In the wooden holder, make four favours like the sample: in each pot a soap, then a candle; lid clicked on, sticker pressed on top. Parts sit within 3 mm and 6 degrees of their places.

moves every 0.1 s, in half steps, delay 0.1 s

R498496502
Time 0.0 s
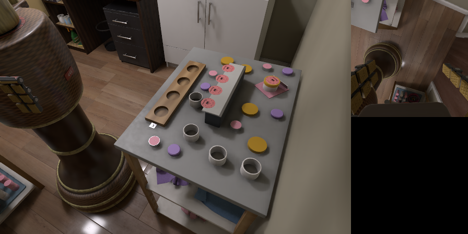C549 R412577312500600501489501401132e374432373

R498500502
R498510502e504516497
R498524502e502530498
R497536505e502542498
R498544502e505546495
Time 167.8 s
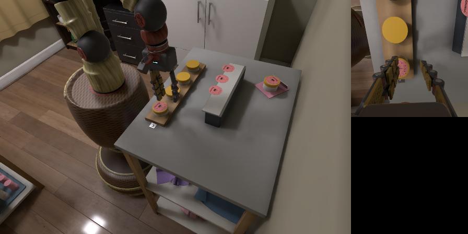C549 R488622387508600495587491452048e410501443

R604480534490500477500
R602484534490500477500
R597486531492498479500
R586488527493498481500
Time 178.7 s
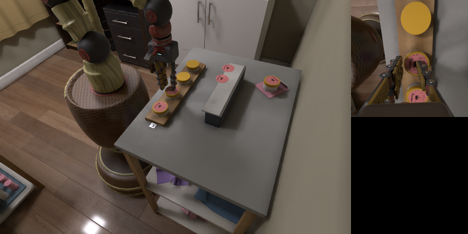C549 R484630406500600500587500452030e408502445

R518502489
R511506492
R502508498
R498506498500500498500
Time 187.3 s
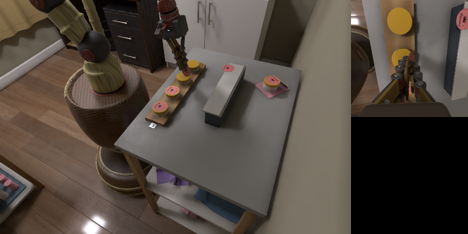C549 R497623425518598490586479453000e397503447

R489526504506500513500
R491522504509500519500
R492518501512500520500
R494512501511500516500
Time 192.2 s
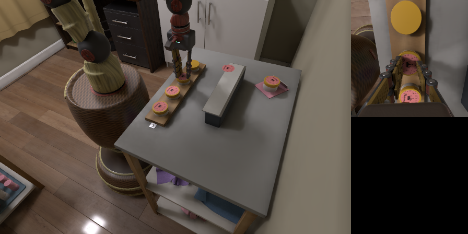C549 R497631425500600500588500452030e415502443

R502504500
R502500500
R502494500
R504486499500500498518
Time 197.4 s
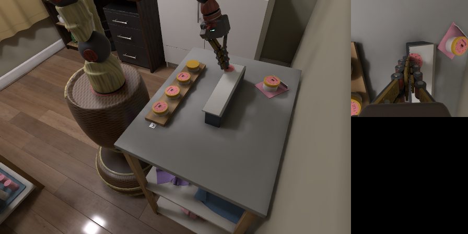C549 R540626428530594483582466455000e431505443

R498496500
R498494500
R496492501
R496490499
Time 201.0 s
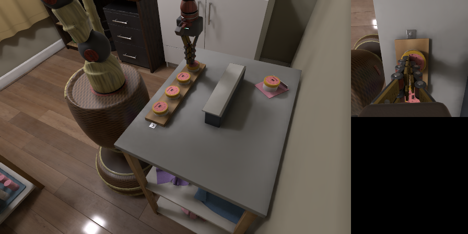C549 R507631447501600500588499452000e420503445

hold
R500500498
R500498498500500500524
hold
hold
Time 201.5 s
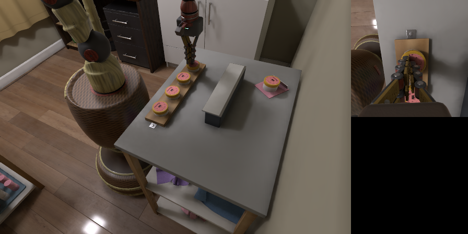C549 R507630447500600500588500452000e421503445

hold
R498498498
hold
hold
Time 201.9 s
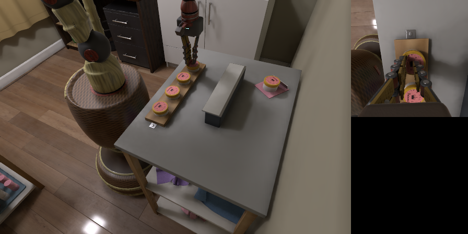C549 R507631446500600500588500452024e421503445

hold
R496496499
R490498502
R485498505
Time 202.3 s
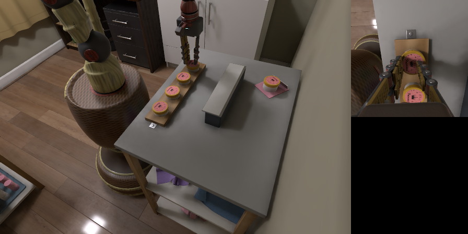C549 R506631447500600500588500452030e420503445

R483498507
R487498506
R492500503
R496500499
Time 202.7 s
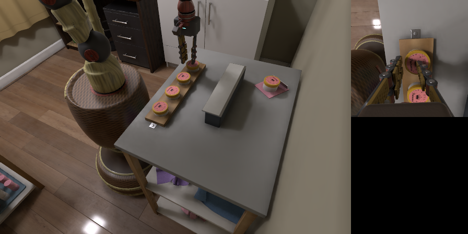C549 R504631448501600500588499452030e418503445

R498502498
R498504498
hold
hold
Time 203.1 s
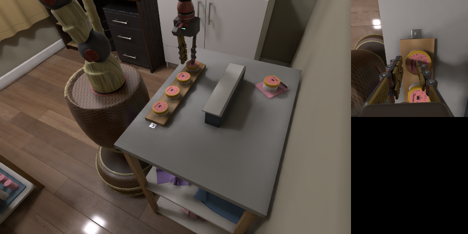C549 R504631448501600500588499452030e418503445

R498496498
R500492498
R509490492
R518492487
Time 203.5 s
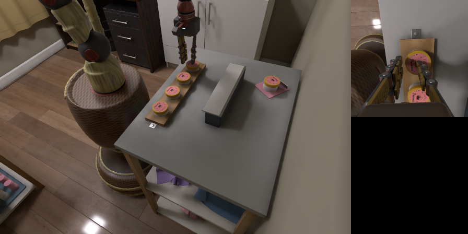C549 R504631448500600500588499452030e418503445

R523496484
R520500486
R511504492500500500500
R502508498
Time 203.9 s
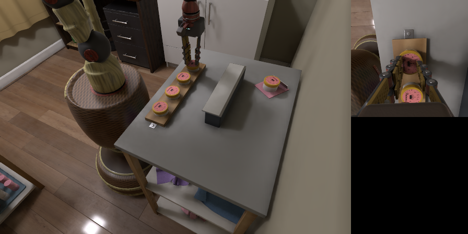C549 R508631445500600500588500452030e422503445

R500506498
R500504500
R502502500
R502500500
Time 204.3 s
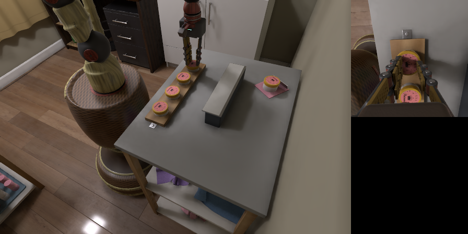C549 R509631445500600500588500452030e424503445

R502494500
R500486500
R498468498
R496448499500500500540
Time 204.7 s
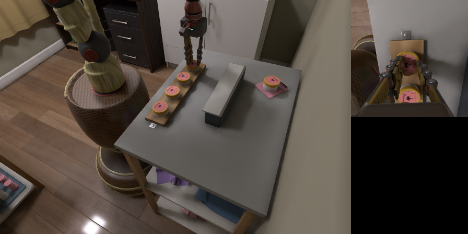C549 R510630445500600500588500452030e422503445

R498426498500500500540
R498412498500500500540
R500406498500500500540
R498414498500500500540
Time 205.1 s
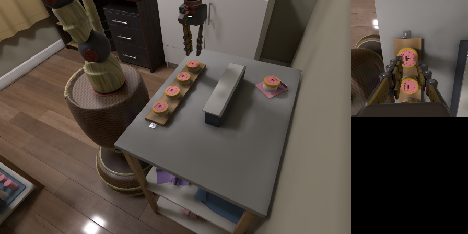C549 R510614445500600500588500452031e414501445

R498436498500500500540
R498460498500500500540
R500482498500500502540
R500492498500500502540
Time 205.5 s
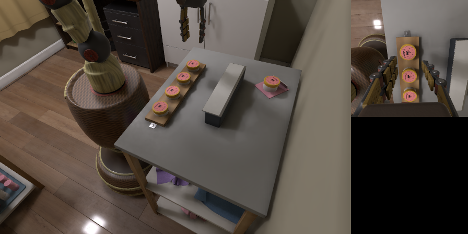C549 R509603445501600500588499452063e411500445

R498498498500500500540
R498498498500500500540
R498496498502500500540
R498496498502500500538
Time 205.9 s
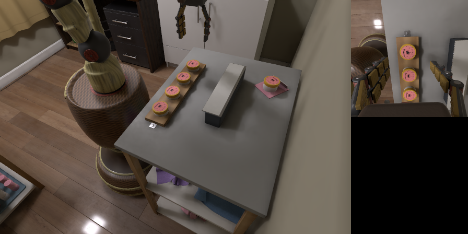C549 R510602445500600500588500452098e411500445

R498498498
hold
hold
hold
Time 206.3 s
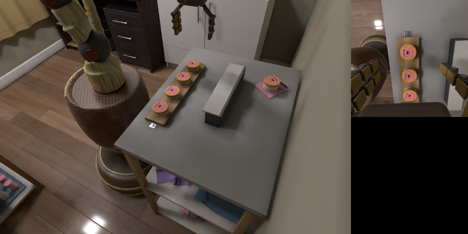C549 R510603445500600500588500452132e411500445

hold
hold
hold
hold
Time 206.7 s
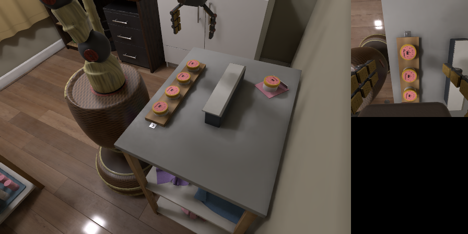C549 R510603445500600500588500452132e411500445

hold
hold
hold
hold
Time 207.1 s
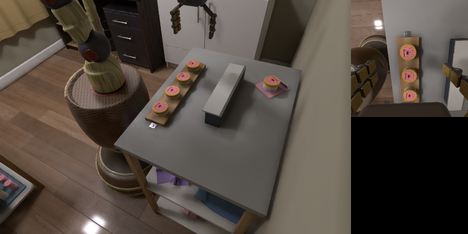C549 R510603445500600500588500452132e411500445

done
